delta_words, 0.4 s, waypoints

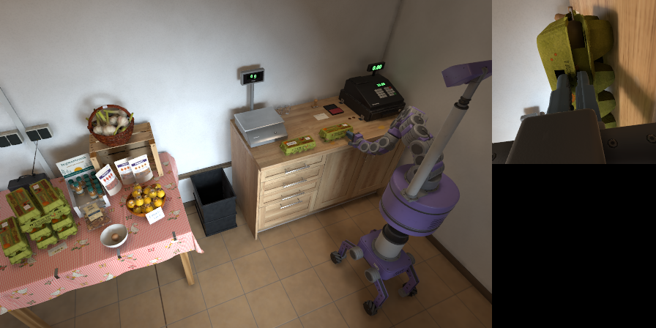R 754 1288 1724, -37 10 92, 4 99 -9, 10. Base. Camera 1502, 0 68 73, 100 0 0

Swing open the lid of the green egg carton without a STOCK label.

R left 22 up 33 away 8 tipnear 4 tipright 2 open 18 B500500500
